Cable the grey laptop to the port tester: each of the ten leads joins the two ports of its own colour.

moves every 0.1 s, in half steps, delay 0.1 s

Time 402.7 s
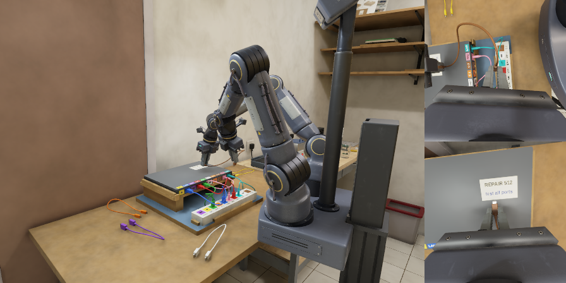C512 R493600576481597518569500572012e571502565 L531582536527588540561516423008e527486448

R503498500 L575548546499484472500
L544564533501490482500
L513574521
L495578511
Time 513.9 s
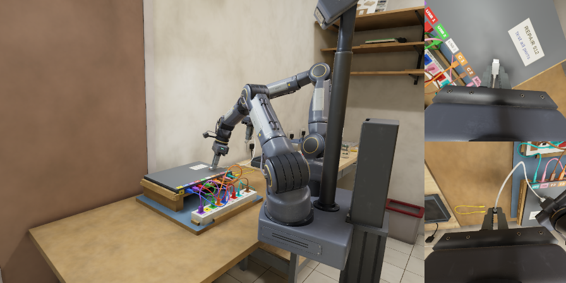C512 R550571599489599505428496431009e624487564 L504602573474597495483501599015e543511510

R494522442473554511500 L461490480500544500500
R493520446473548508500 L463496481500542500500
R494520451476540505500e512510517 L468498484500536500500
R496518455479536505500e519516529 L474498484500532500500
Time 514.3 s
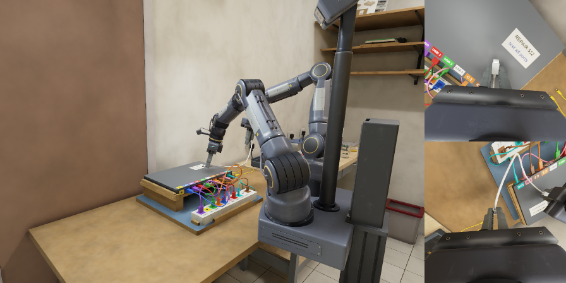C512 R549576588481598492409480464009e625487563 L497600570474597503513501599015e536506504

R495522446475542504500e524520533 L470498483500536500500
R492528430470552502500e523524540 L461498480500546500500
R492534418466556501500e520528543 L455498477500550500500
R491536410462558500500e516528545 L455496477503552500500
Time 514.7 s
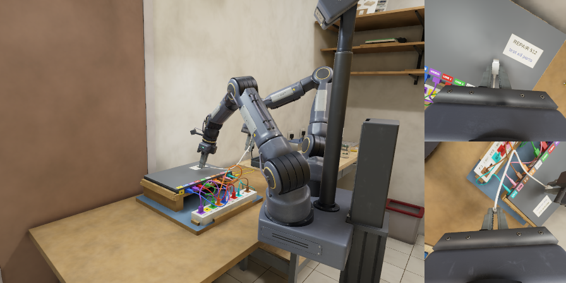C512 R547582575474595481403474502009e630491570 L489600566476597510543501590015e529504498

R490538406459556497500e503530547 L465498479501544499500
R490542400459554494500e490532548 L474498484500534500500
R490550400459552491500e478540559 L484498491500520500500
R488554407462548491500e464548565 L496498496500506500500
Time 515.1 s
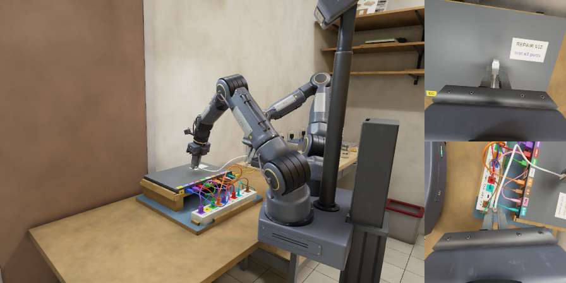C512 R544591554465587465414485548009e631497580 L482600563481597517568500573015e519504490

R486562430470536494500e448552567
R485572461481522496500e438554560
R488564486491510497500e443544543
R491552497
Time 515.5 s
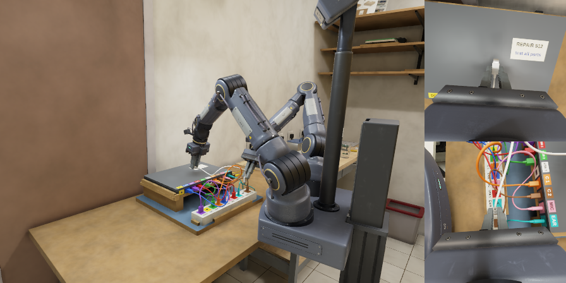C512 R541606542460581457427500568009e621508593 L481600563481597517569500573015e518504489

R496532504
R500516503
R500506500 L501498496500502500500
hold
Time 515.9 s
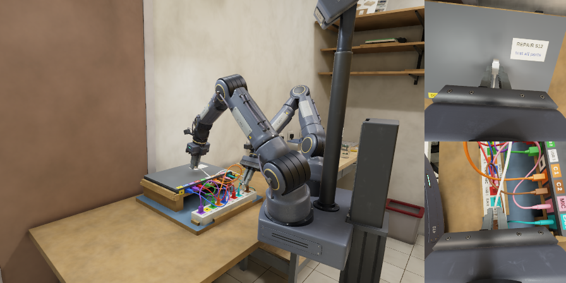C512 R540612543459581457427500569009e614512597 L481599563481597517569500573015e518504489

hold
hold
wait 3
L503500500
hold
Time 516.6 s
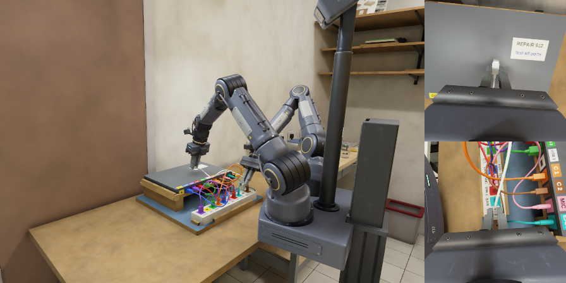C512 R540612543459581458427500569009e614512597 L481600563481597517569500572015e518504489

L501498499
hold
hold
R500510497
R497520497
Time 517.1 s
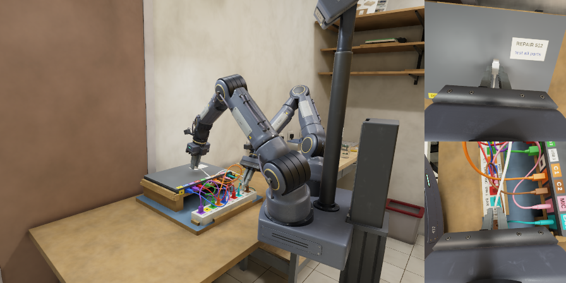C512 R540612543459581458427500569009e614512597 L482600563481597517569500572015e518504489

R497522497
R501520499
R503514497
hold
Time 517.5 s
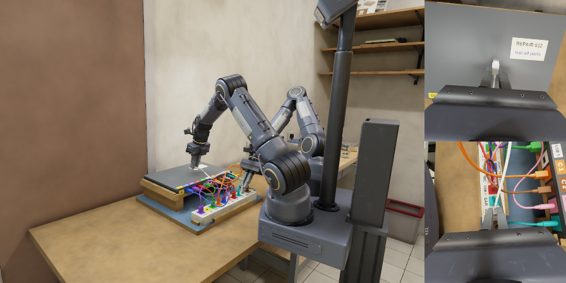C512 R539615543458580457427499569009e611514598 L482599563481597518569500572015e518504489

R503514497
hold
hold
R501514496
R500516494
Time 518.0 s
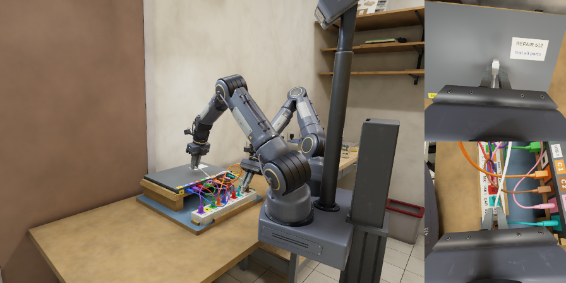C512 R539615543458580457427499569009e611515599 L482600563481597517569500572015e518504489

R503516497
R506518500
R504518498
R503518497
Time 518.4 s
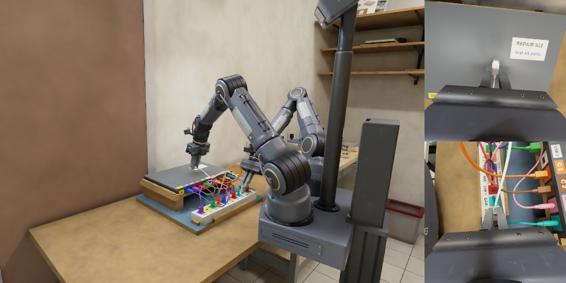C512 R539615543458579457427499569009e612515599 L482600563481597517569500572015e518504489

hold
hold
R503506497
R503496497
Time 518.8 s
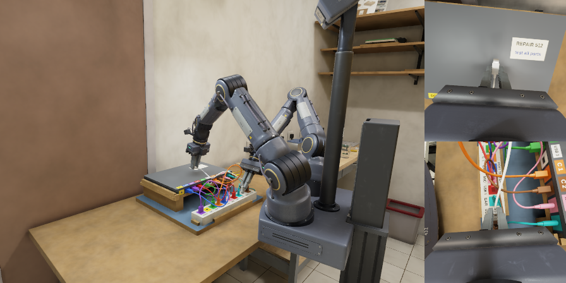C512 R539615543458580457427499569009e612515599 L482600563481597517569500572015e518504489

R500494497
R497496497
R499508499
R500516497
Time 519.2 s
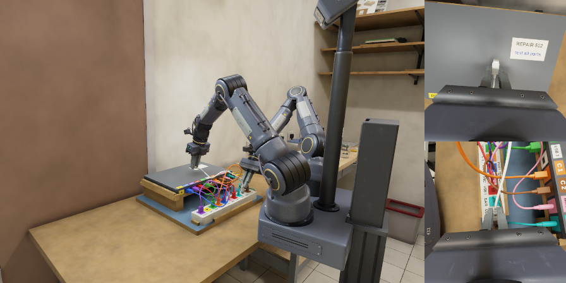C512 R539615543460581458427500569009e611513598 L481599563481597517569500572015e518504489

R501514499
hold
hold
hold
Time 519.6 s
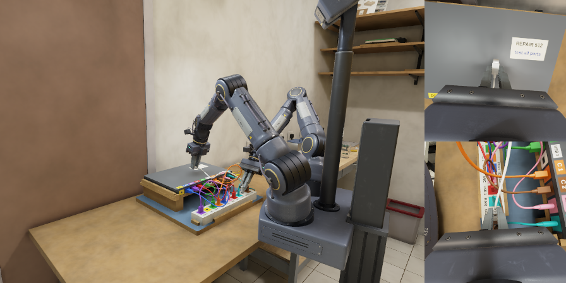C512 R539615543458580457427499569009e611515599 L482600563481597517569500572015e518504489

R501504499
R501496499
R504494498
R508496500
R508508500
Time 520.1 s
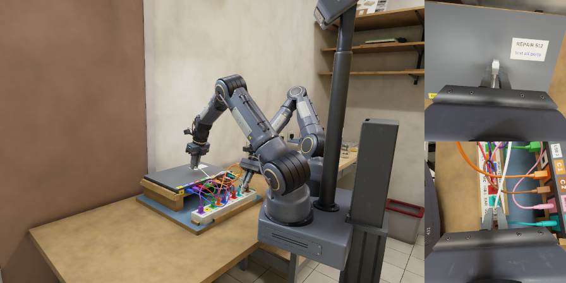C512 R539615543460581458427500569009e611514598 L481600563481597517569500572015e518504489

R504516498
R503512497
R501514499
hold
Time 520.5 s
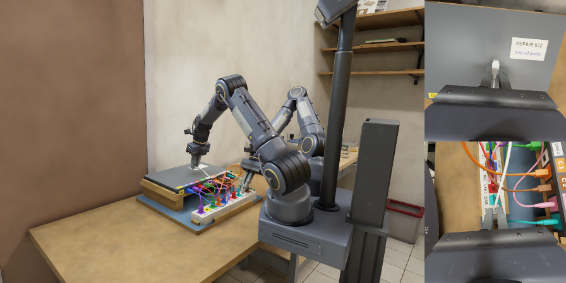C512 R540615543459581457427499569009e612514598 L482599563481597517569500572015e518504489

R501514499500502497500
hold
R503512497
R503504497
R503496497
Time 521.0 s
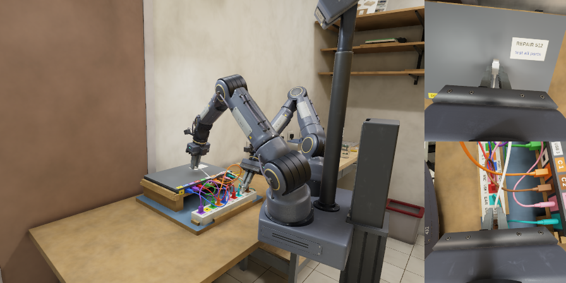C512 R540615543459580457428500569009e612514599 L481600563481597517569500572015e518504489

R498492493
R495496490
R496508493
R498516496
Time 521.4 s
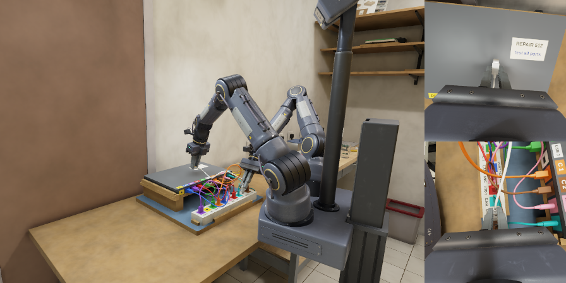C512 R539615542460581458428500569009e610513598 L482599563481597517569500572015e518504489

R500514497
hold
hold
hold
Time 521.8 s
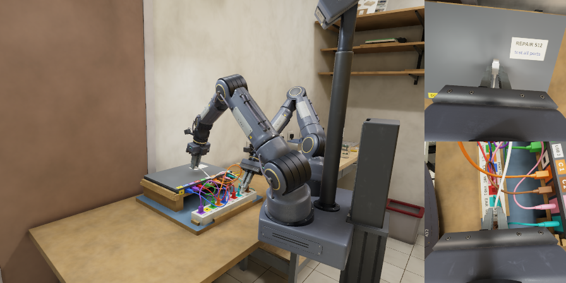C512 R539615542458580457428500569009e610514598 L482600563481597517569500572015e518504489

hold
R500504497
R500496497
R504494498
R507496498
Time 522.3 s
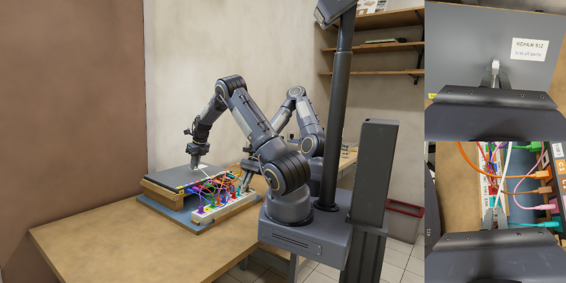C512 R539615542459581458428500569009e610513598 L481600563482597517569500572015e518504489

R506506497
R503516497
R501512499
hold
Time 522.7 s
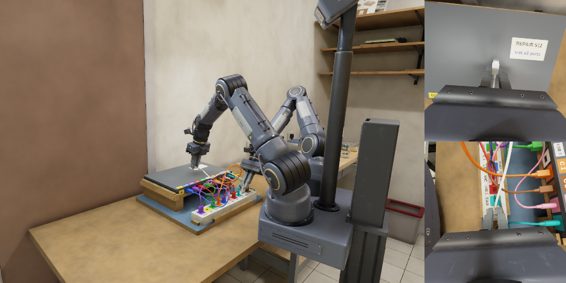C512 R540615542459580457428500569009e610513598 L482599563481597518569500572015e518504489

hold
hold
R501504499
R501494499
R499492501
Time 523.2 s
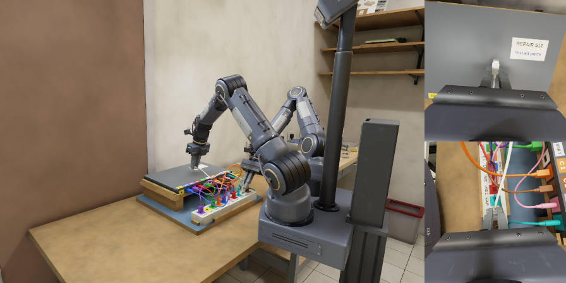C512 R540615543459581457428500569009e611513598 L481600563482597517569500572015e518504489

R494496503
R496508502
R499516499
R501512499
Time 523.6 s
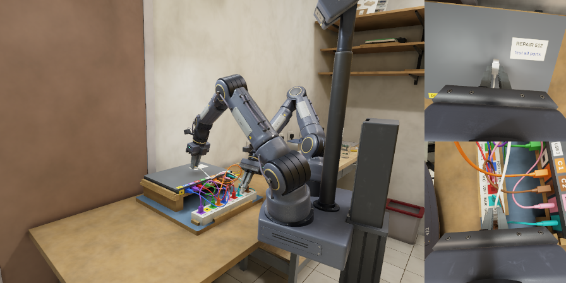C512 R539616543460581457428500569009e611514598 L482599563481597517569500572015e518504489

hold
hold
hold
R500510500
R501514499
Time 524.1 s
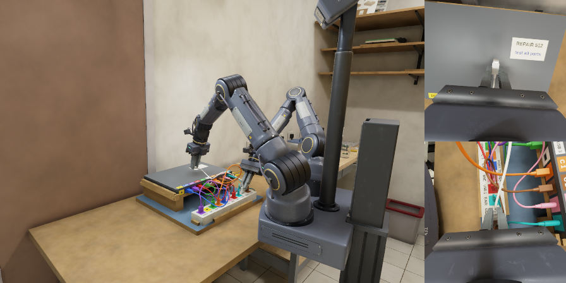C512 R539616543460581457428500569009e610515599 L482600563481597517569500572015e518504489

R503516500
R503520500
R503522500
R503518500
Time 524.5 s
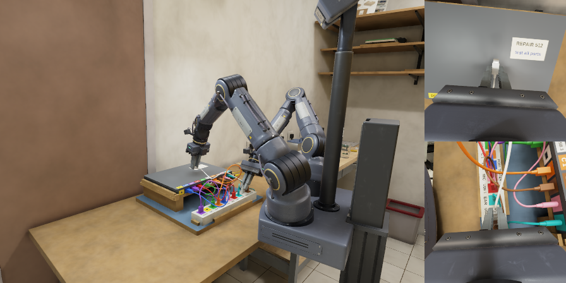C512 R539618543459580457428500569009e609515599 L482600563481597517569500572015e518504489

R501520501
hold
hold
R501510499501500499500
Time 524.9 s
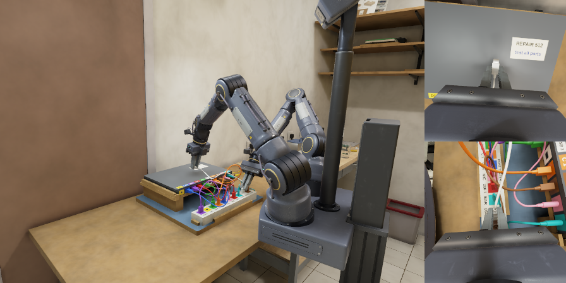C512 R539618543458580456427500569009e610516600 L482600563481597517569500572015e518504489

R501502499501500499512
hold
R501500499
hold
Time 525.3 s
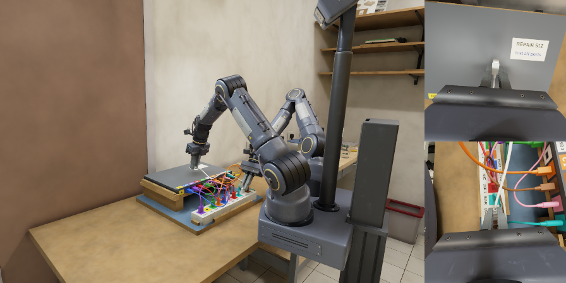C512 R539618543459580456427500568009e610516600 L481600563481597517569500572015e518504489

hold
hold
L504500496
L519500480501500501500
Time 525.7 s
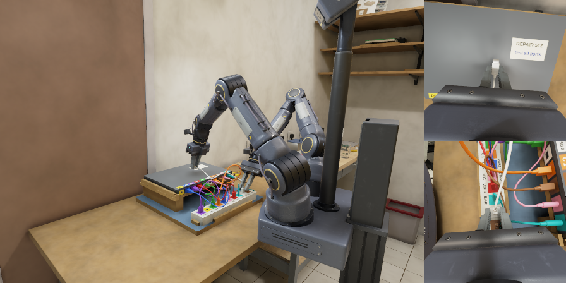C512 R540618543459580457427500569021e610516599 L481599563481597517569500572015e518504489

R501496499 L537498463
R503466500 L552496450503498503500
R504430501 L563496441
R507398504499500501500 L566496436502500504500
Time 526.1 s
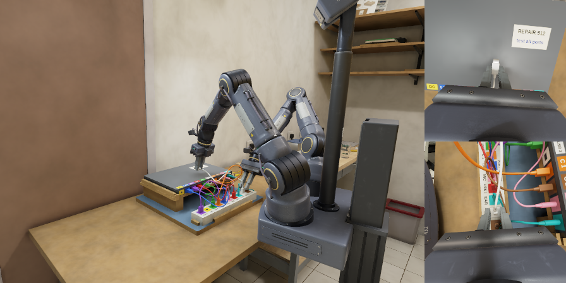C512 R540613544459580457427500569021e617512597 L490599555480596519569500573015e525496482

R506380508500500503500e594470467 L564498437502500504500
R498380523506500505500e587486474 L563502438503500503500
R485394546512502511500e575514493 L558510444
R466426583522504521500e553526505 L541530462501500501500
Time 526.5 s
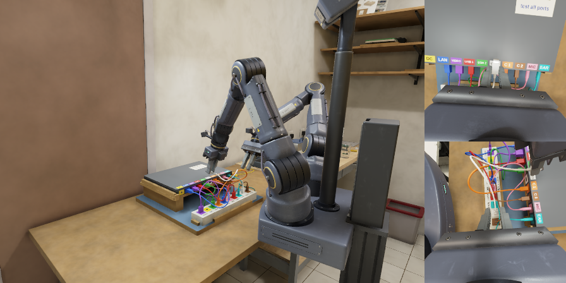C512 R540591546457580459427497569021e632508592 L503599543477595521569501573015e532489476

R450458612531504529500e530518506 L521548481
R443478625535504533500e514508502 L505550494
R442486626538506533500e504506504 L499538499
R443488622536506531500 L497520500
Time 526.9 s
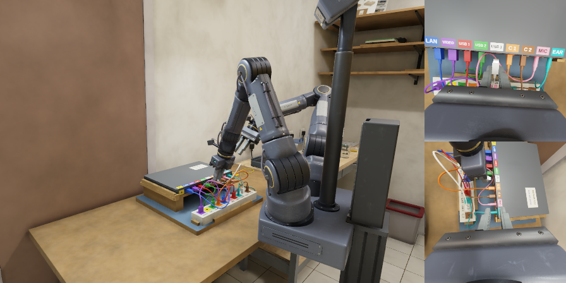C512 R531580569441578477432469567021e640512593 L508608538477595521569501573015e535490479

R442484624538506533500 L499512499
R445484626541506533500
R449484625544504533515
R457486627549500532500
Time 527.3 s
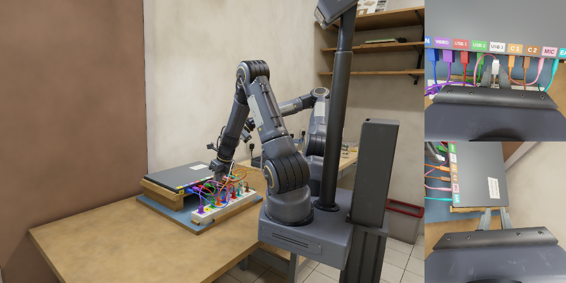C512 R519577596424565500446437556021e638514595 L508611538477595521569501573015e535491482

R465486629558496529500
R474488627564492525500
R486488621570488522500
R497488615574486517500
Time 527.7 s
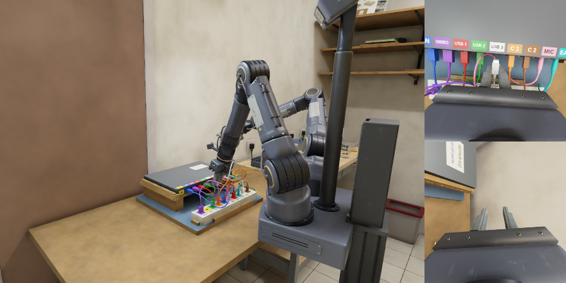C512 R511575624412544519461411522036e630514597 L508611538477595521569501573015e535491482

R505494606575484513500
R513502589575480510500
R516510570575474507500
R519520547571468503500
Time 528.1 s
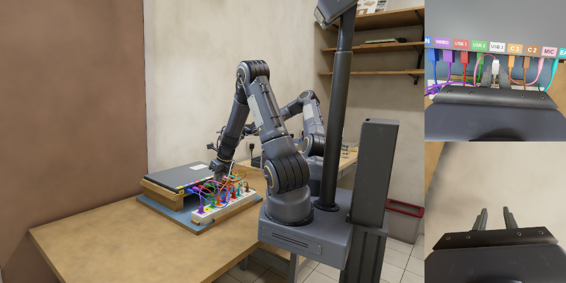C512 R511574647406521525471411466036e626520602 L508611538477595521569501573015e535491482

R522530529568464501500
R529540510565460495500
R534548496563456491500
R538556486560452488500
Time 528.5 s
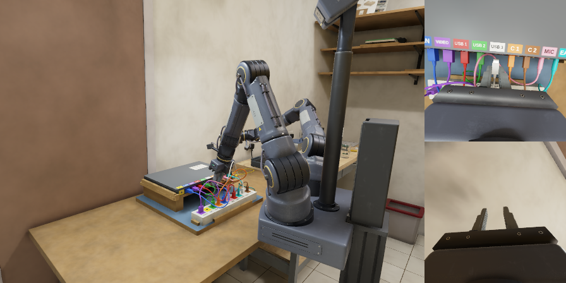C512 R516581655401513507487441420036e624530607 L508611538477595521569501573015e535491482

R545564479555448485500
R553572473550444481500
R563578471547442479500
R574584468543438477500
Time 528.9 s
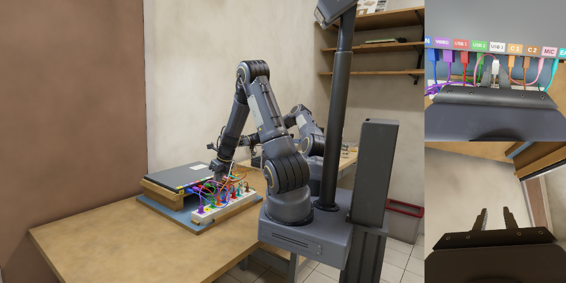C512 R526595652407527477518480404036e620538611 L508611538477595521569501573015e535491482

R577586468537440478500
R567574472528450479500
R553556478519460482500
R536534485512474487500
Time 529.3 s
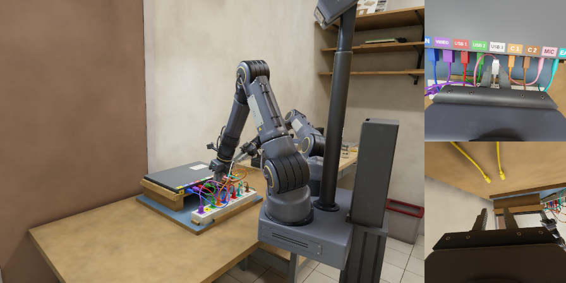C512 R542614646429551451556499417036e614545613 L508611538477595521569501573015e535491482

R520516491507488493500
R508506494503494497500
hold
hold
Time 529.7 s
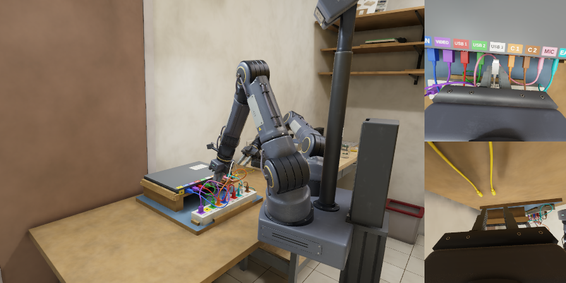C512 R547619644440559446567500426036e612547613 L508611538477595521569501573015e535491482

hold
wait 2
R498496496
hold
hold
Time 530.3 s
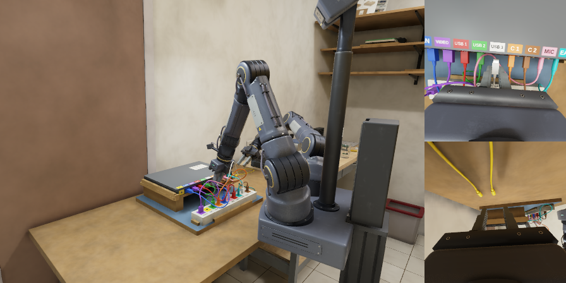C512 R547619644440559446567500426036e612546613 L508611538477595521569501573015e535491482

hold
R490514490500496500490 L494498503
R481532482500492500500 L489498509
R475544480500488500500 L485500510
R478548482501488501500 L485500510
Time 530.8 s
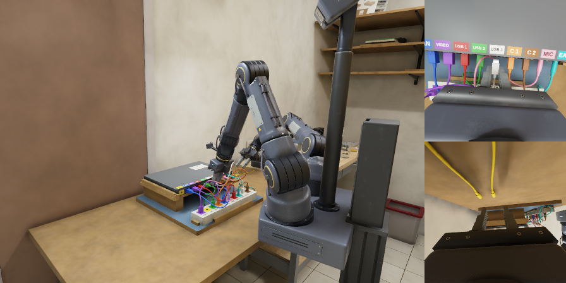C512 R545623642441559444569500428036e609549613 L506611539477595521569501573015e534492483

R488540486 L492498506
R496528493
R500516497501500499500
R501508499
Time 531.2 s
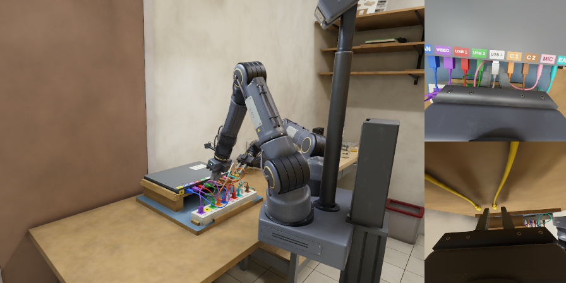C512 R542632640444559441573500431026e605557614 L505611541477595520569501573015e533493483

hold
hold
R499498499500500500474
hold
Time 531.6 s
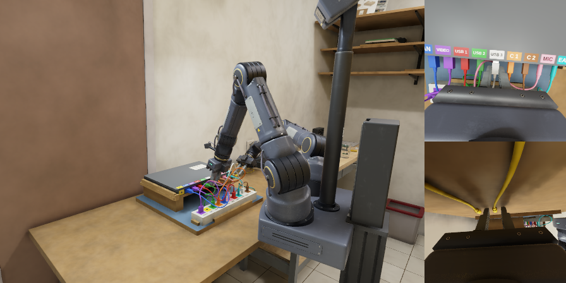C512 R542633640445559441573500431026e605558614 L505611541477595520569501573015e533493483

R500498497
hold
hold
hold
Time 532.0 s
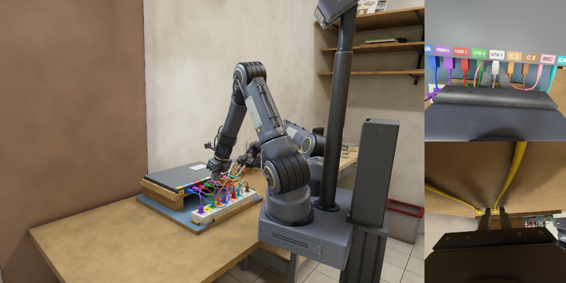C512 R542633640445559441573500432012e605558614 L505611541477595520569501573015e533493483

hold
hold
L492498506
L488498510
L485498513
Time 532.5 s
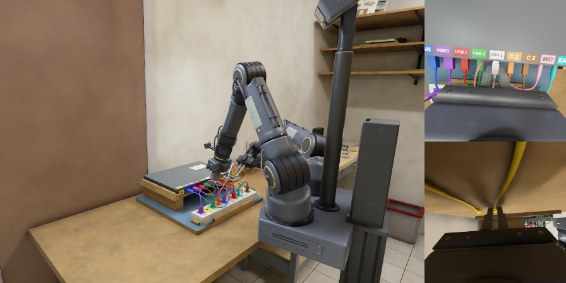C512 R542633640445559441573500432010e605558614 L505611541477595520569501573015e532493483

L484498515
L485498513
L482498516
hold
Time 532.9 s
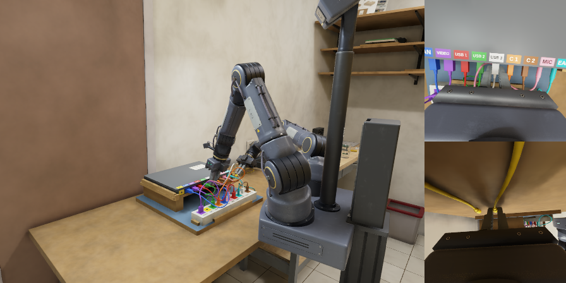C512 R542633640445559441573500432010e604559614 L504611541478596519569501573015e531493484

hold
hold
R499464499 L490498507503500503500
R497426497503502497500 L497498500500500500510
R494398495505506491500 L500500500500500500509
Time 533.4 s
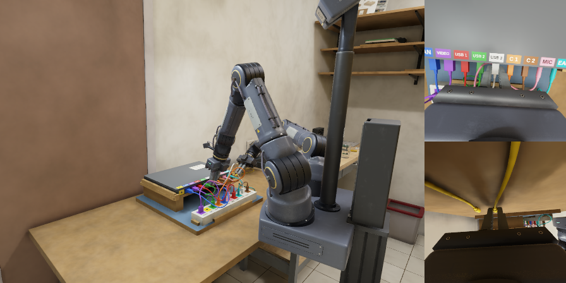C512 R542630640445559441573500431010e605556614 L504611541478596519569502573015e531494483

R493386488508510486500 L500500500
R495378485512514481500
R495376482512514481500
R494374483513514480500
